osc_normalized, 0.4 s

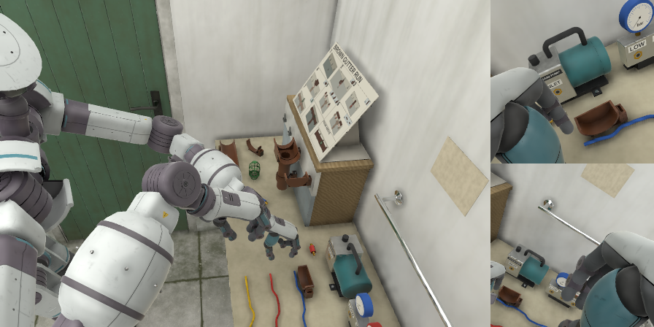R 469 -464 496, 10 2 -99, 95 -31 9, 24, tips 21 36 153, 34 80 154, 9 80 154. L 680 -358 127, -6 -15 -99, -95 30 1, 30, tips 21 -23 153, 21 -93 155, 9 -54 93. Base. Camera 239 -914 1161, 35 66 -66, 89 -45 2

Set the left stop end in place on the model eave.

[0.000, 0.000, 0.000, 0.000, 0.000, 0.000, 0.60, 0.000, 0.000, 0.000, 0.000, 0.000, 0.000, 0.000, 0.000, 0.000, 0.357, -0.161, -0.147, -0.012, 0.006, 0.027, 0.49, 0.000, 0.000, 0.000, 0.000, 0.000, 0.000, 0.000, 0.000, 0.000, 0.000, 0.000, 0.000]
